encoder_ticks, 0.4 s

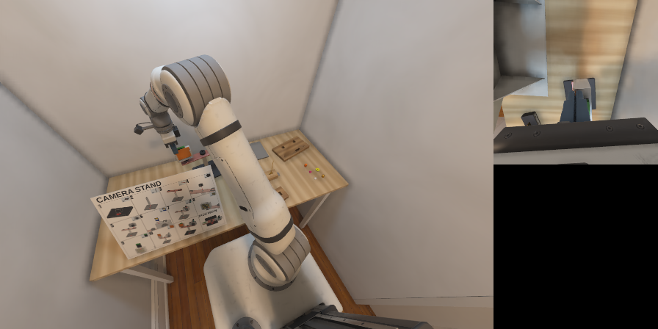R joints -22 33 89 1 58 -75, 601 219 244, 0 1 -100, 99 12 0, 1. Torso joints 507. Base. Camera -5 121 774, 59 -25 -77, -38 -92 0
1800,2422,3064,2056,2704,1189,1,507,0,0,2048

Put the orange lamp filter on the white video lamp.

1799,2426,3072,2051,2689,1193,0,507,0,0,2048
